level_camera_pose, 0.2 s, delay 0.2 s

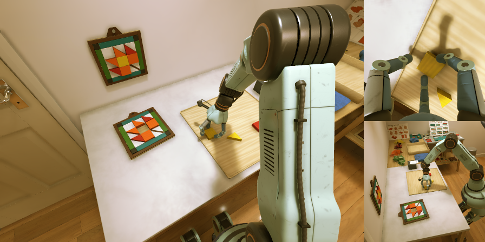R 127 625 460, -22 97 -11, 86 24 44, 56, tips 0 -36 147, 31 18 147, -31 18 146. Base. Camera 664, 0 77 64, 100 0 0
R532656365478597489586524544056t500500500i500500500m500500500 B500500500

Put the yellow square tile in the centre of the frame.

R532656365478597489586524544046t500505500i496498500m504498500
